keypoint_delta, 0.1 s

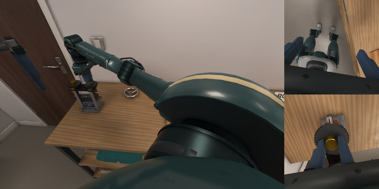R -300 355 515, 1 100 1, -9 1 -100, 25. L -242 128 130, 0 100 0, 58 0 81, 110. Base. Head -54 41. Camera 573, 0 66 75, 100 0 0

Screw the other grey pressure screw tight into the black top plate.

R500500499501499517499501487 L500500500 B500500500
